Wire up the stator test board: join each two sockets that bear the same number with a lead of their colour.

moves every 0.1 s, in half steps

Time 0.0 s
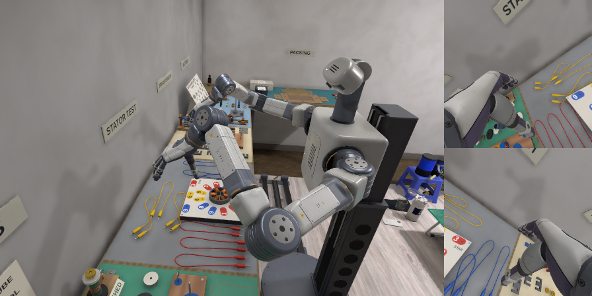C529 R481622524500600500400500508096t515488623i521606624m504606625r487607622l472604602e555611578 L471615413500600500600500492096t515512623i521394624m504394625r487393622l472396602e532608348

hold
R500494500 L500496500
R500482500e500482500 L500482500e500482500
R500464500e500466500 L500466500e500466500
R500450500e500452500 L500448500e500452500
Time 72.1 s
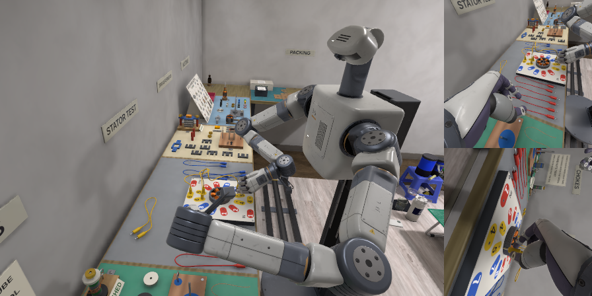C529 R525670468432557547443500418000t516535625i517556625m506545563r490543556l478542551e537633540 L497630371541587529558500419008t515470625i515437625m506457574r490460566l478461560e568608329

R503506504t503512496i501489496
Rt503508498i500494498
hold
Rt501508498m500500501
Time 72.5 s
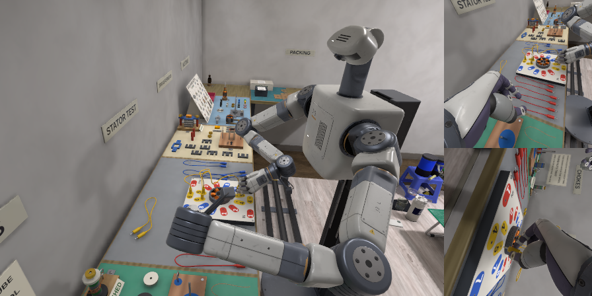C529 R526671468433557547443500418001t518535625i516557625m506545563r490543556l478542551e537633540 L497630371541587529558500419008t515470625i515437625m506457574r490460566l478461560e568608329

Rr500500501
hold
hold
hold
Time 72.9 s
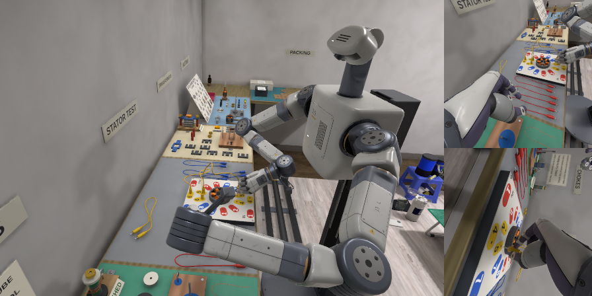C529 R526671468433557547443500418001t518535625i516557625m506545563r490543557l478542551e537633540 L497630371541587529558500419008t515470625i515437625m506457574r490460566l478461560e568608329

hold
hold
hold
hold
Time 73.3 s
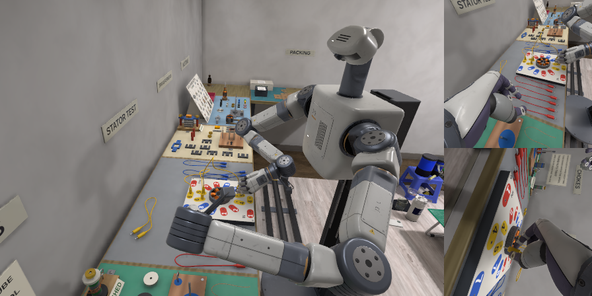C529 R526671468433557547443500418001t518535625i516557625m506545563r490543557l478542551e537633540 L497630371541587529558500419008t515470625i515437625m506457574r490460566l478461560e568608329

hold
hold
hold
hold
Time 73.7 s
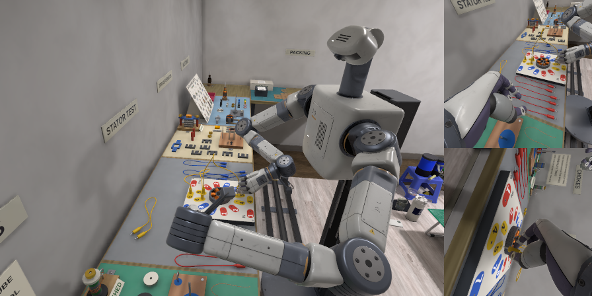C529 R526671468433557547443500418001t518535625i516557625m506545563r490543557l478542551e537633540 L497630371541587529558500419008t515470625i515437625m506457574r490460566l478461560e568608329

hold
hold
R500504498498500502500
R498510498495500503500t499508497i501492497l501500501
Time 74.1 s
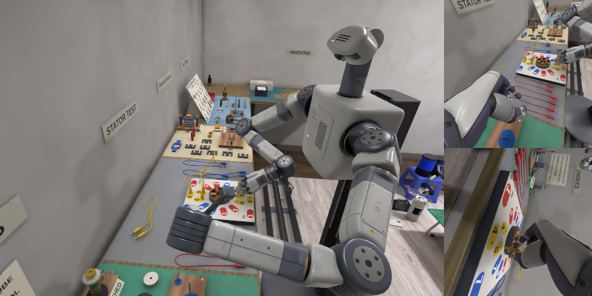C529 R525671468432557546443499418001t518535625i516557625m506545563r490543557l478542551e537633540 L497630371541587529558500419008t515470625i515437625m506457574r490460566l478461560e568608329

R498512498495500503500
R498512500
R500510500
R500508502
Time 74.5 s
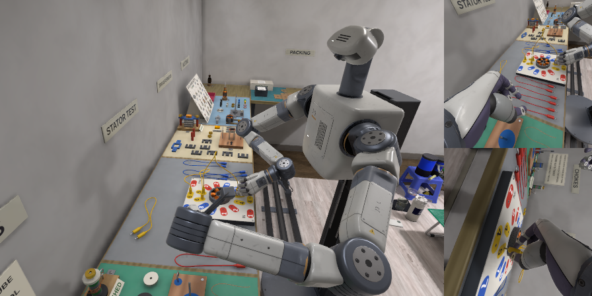C529 R525673468432557545443497418001t516534624i516557625m506545563r490543557l479542552e538634541 L497630371541587529558500419008t515470625i515437625m506457574r490460566l478461560e568608329

R500506502
hold
R500506500500500498500
R500508500t502510497i501491497
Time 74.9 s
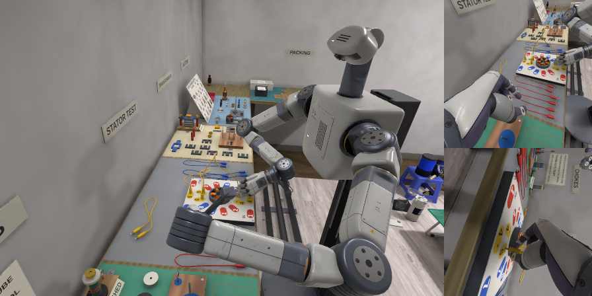C529 R525674468432558545443497418001t515535624i516557625m506545564r490543557l479542552e539634541 L497630371541587529558500419008t515470625i515437625m506457574r490460566l478461560e568608329

Rt503512497i502489496r500500499
R500508502t504513496i502487495m500500499l500500499
R498508502t504515496i502486495
R499510504t503512497i502489496
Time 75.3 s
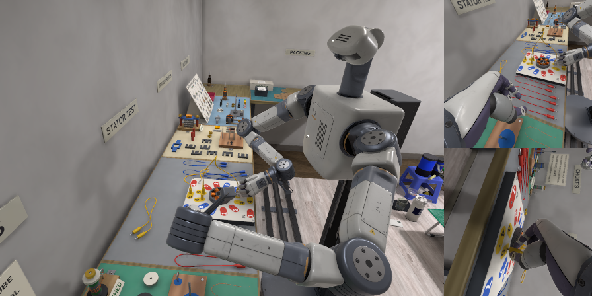C529 R525675468432558545443497418001t516535624i516557625m506545563r490543556l478542551e539635541 L497630371541587529558500419008t515470625i515437625m506457574r490460566l478461560e568608329

Rt500504499i500496499m500500501l500500501
Rt500499500i500501500m500500501
Rt500496500i500503500
Ri500503500
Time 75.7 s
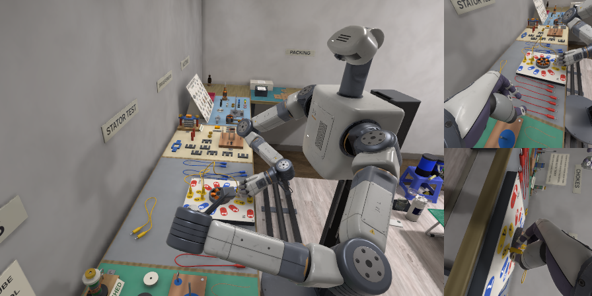C529 R525676468432558545443497418004t515533625i516559625m506545564r490543556l478542552e539635542 L497630371541587529558500419008t515470625i515437625m506457574r490460566l478461560e568608329

hold
hold
Rm500499503r500500503l500500501
R500498500500500498500i499501500m500500504r500499504l501498505
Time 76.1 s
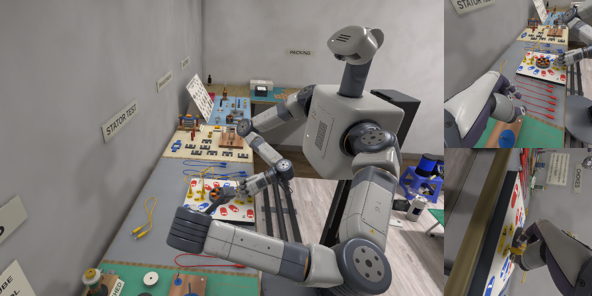C529 R525676468432558545443497418006t515531625i516561625m506545565r490543558l478542552e539635542 L497630371541587529558500419008t515470625i515437625m506457574r490460566l478461560e568608329

R496490501498500490500m500499507r500496505
R493482504497500484500m500500504r500498505l500499502
R493484504497500486500i500501500m500501503r500501503l500500502
Rm500500502r500501504
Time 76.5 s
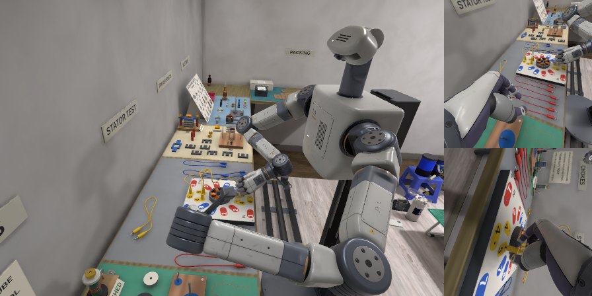C529 R524673469437564544443500418007t515531625i515562626m507545570r490541563l478540556e539632544 L497630371541587529558500419008t515470625i515437625m506457574r490460566l478461560e568608329

Rr500500502
Rm500500502l500500502
Rm500500502r500499501
Rt500506500i501495500m500499502l501499502
hold
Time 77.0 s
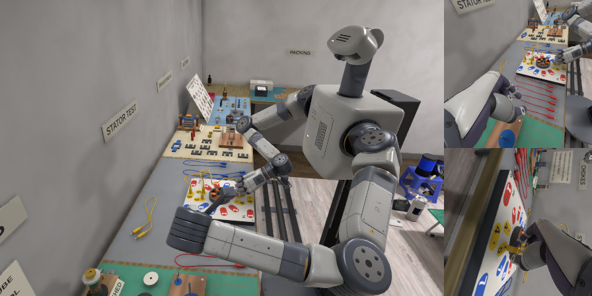C529 R524673469437564544443500418006t515532625i516562626m507544573r490540565l478540559e538632544 L497630371541587529558500419008t515470625i515437625m506457574r490460566l478461560e568608329

R502500502t500506500i501494500
Rt500506498i500494498
Rt502520492i503479491m500500498r500500498l500500498
Rt504533483i506467482m500500497r500500497
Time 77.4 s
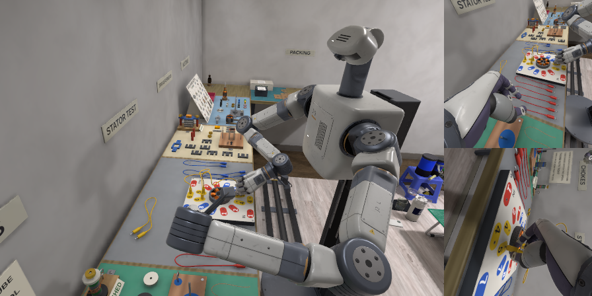C529 R525673469437564544443500418000t515536625i516558626m507543574r490540565l479539559e539632545 L497630371541587529558500419008t515470625i515437625m506457574r490460566l478461560e568608329

R500504500500500498500t505538479i508463478m500500497l501500497
R502510502t505538479i508463478m500500497r500500497
R505518503499500496500t505537480m500500497r500500497l501501497
R506526507m500500497e503500504
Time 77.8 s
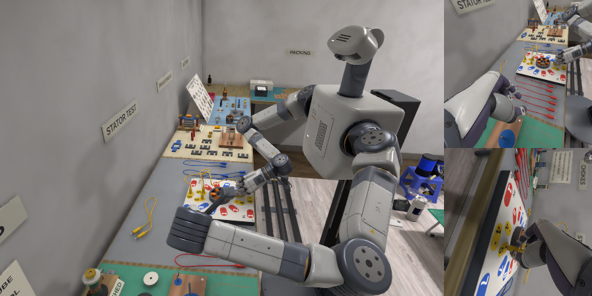C529 R525674469437565544443500418000t514538624i516559625m507544570r491540562l479539556e539633545 L497630371541587529558500419008t515470625i515437625m506457574r490460566l478461560e568608329

R504530507501500494500m500500497r500500497l500500498
R502526508m500500497r500500497l500500498
R503518505
R501510504504500497500t508536480m500500497r499501498l500501498
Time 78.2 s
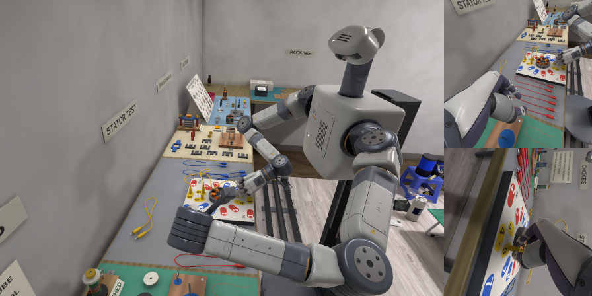C529 R525676469438566543443500418000t512539623i516559626m507544566r491540558l479540553e539632545 L497630371540587529558500419008t515470625i515437625m506457574r490460566l478461560e568608329

R498502500502500500500
R498494498502500502500
Rm500501498r500501499l500501499
R500506502
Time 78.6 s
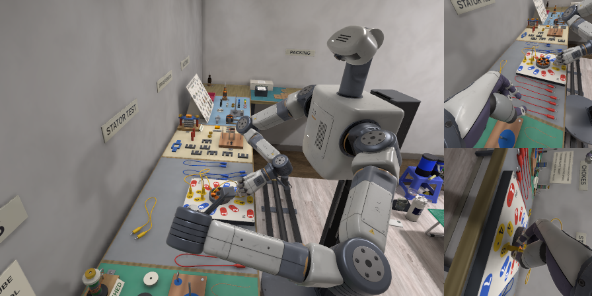C529 R525675469437565544443500418000t514538624i516559626m507544564r490541557l479541552e539632544 L497630371541587529558500419008t515470625i515437625m506457574r490460566l478461560e568608329

R503508504500500498500t502522491i504477490m500500499
R502500500500500500500t500502499i500498499m500499501r500499501l500499501
R500496498t501498500i500502500
Rt500496500i499503500
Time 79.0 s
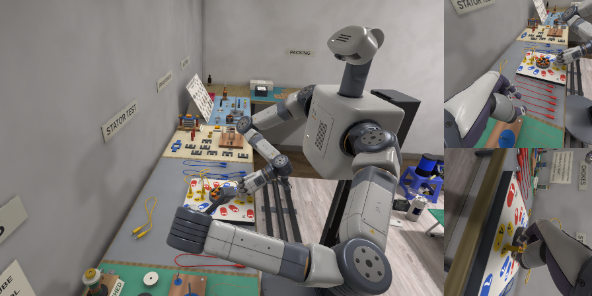C529 R525675469437564544443500418001t514536624i516561626m507544564r490540557l478540552e539633545 L497630371541587529558500419008t515470625i515437625m506457574r490460566l478461560e568608329

Rt500494500i499505500m500500502r500500502l501500501
Rt501494500m500500505r500500502l500500502
Ri500501500m500500504r500501504l501499505
R502498498t501499501m499500507r500500504
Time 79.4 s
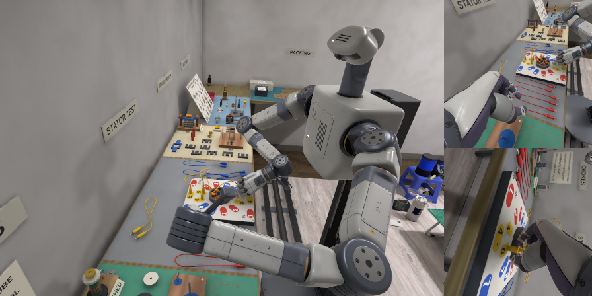C529 R525675469437564544443500418009t515530624i515565626m507543568r490540560l478540555e539633544 L497630371541587529558500419008t515470625i515437625m506457574r490460566l478461560e568608329

R511490492i500498500r500499503l501499504
R521476485m499500505r500499503l500500502
R527454482498496490500l500500502
R518434478493492479500r500500502e479480490
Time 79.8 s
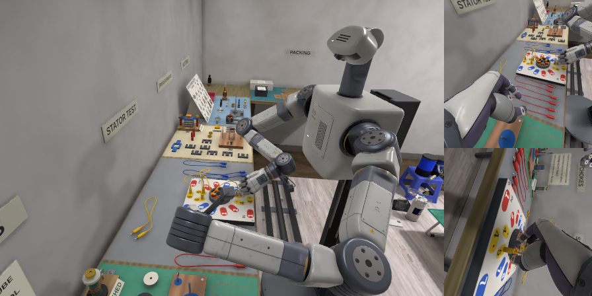C529 R528671466438566543443501418008t515530625i515564626m506543573r490539564l479539559e538634541 L497630371541587529558500419008t515470625i515437625m506457574r490460566l478461560e568608329

R476416452490488463500e459454488
R430410419489486455500r500501501e444438475
R393410382485484448500e438434450
R380420358482482444500e441438425
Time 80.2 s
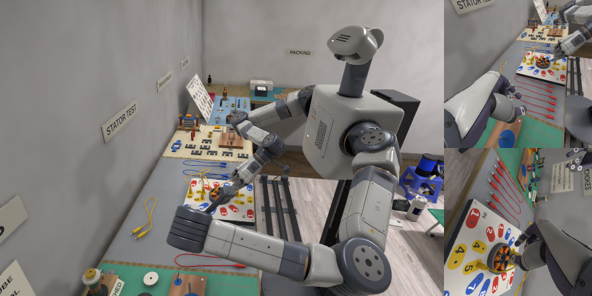C529 R518655452455583533452509412008t515530625i515564626m506543574r490540565l479539559e529623536 L497630372541587529558500418008t515470625i515437625m506457574r490460566l478461560e568608329

R384442349482482443500
R393464353480482445500
R410486364480482445500
R426498381481482447500
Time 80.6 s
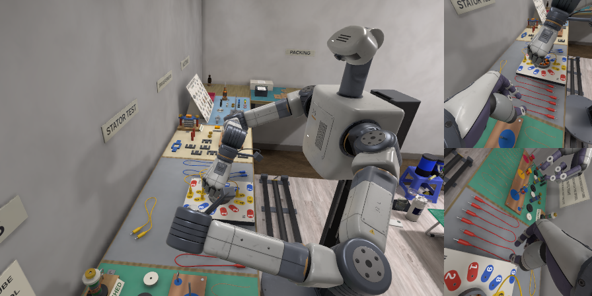C529 R499646423487597518468513406008t515530625i515564626m506543574r490540566l479539559e521616516 L497630371541587529558500418008t515470625i515437625m506457574r490460566l478461560e568608329

R449514404482482444500
R473532428482482444500
R503558465482482444500
R533580501482482444500
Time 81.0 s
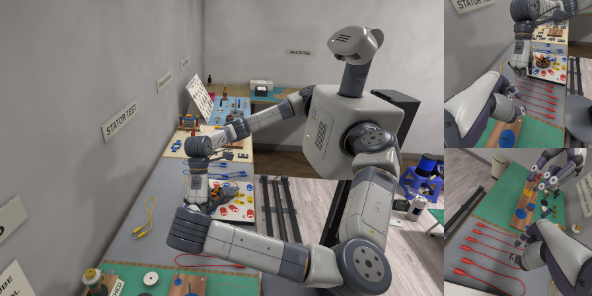C529 R494651408523597507485511402008t515530625i515564626m506543574r490540566l479539559e522617499 L497630371541587529558500418008t515470625i515437625m506457574r490460566l478461560e568608329

R560596542482482444500
R583604574482482444500
R585598582486486454500
R576586572489490468500
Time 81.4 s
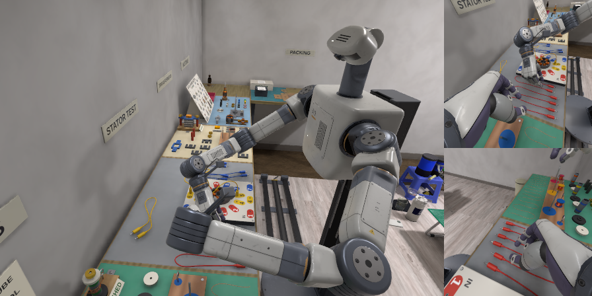C529 R509669419555583501499502400008t515530625i515564626m506543574r490540566l479539559e530633506 L497630371541587529558500419008t515470625i515437625m506457574r490460566l478461560e568608329

R550556545494494483500
R525530519
hold
hold
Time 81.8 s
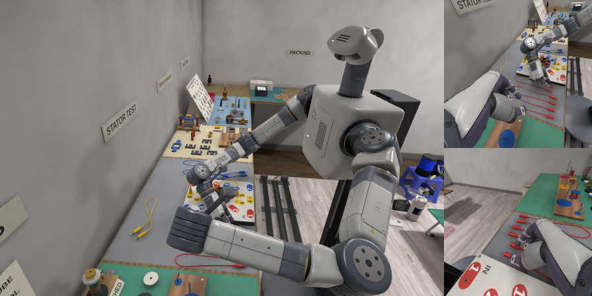C529 R516677424561579501502500400008t515530625i515564626m506543574r490540566l479539559e535639511 L497630371541587529558500419008t515470625i515437625m506457574r490460566l478461560e568608329

hold
R513516501
R523532501
R523538501
